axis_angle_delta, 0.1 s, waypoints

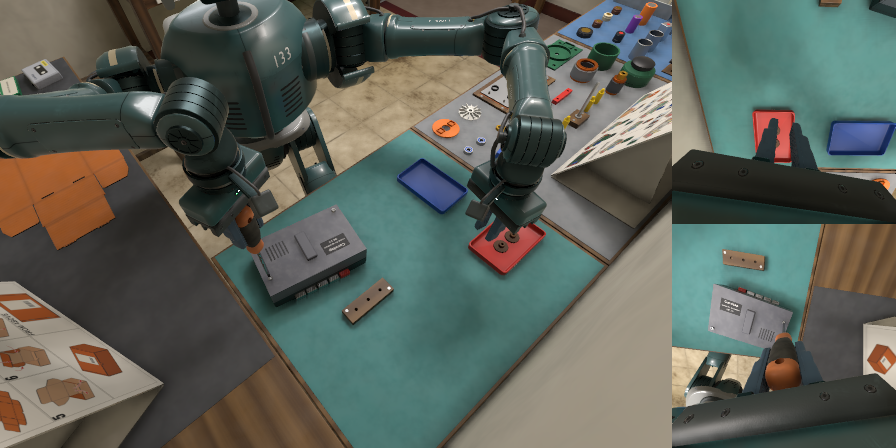R 416 -103 221, 1 1 -100, 61 -79 0, 31. L 512 285 111, 0 0 -100, -100 -9 0, 18. Base. Camera 756 -77 676, -53 18 -83, 39 92 -5

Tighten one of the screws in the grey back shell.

right position: 0.2 0.0 0.0; rotation: 0.00 0.00 1.00 41.7; gripper: 0.1
left position: 0.0 0.0 0.0; rotation: 0.97 -0.11 -0.20 0.6
base: 0.0 0.0 0.0
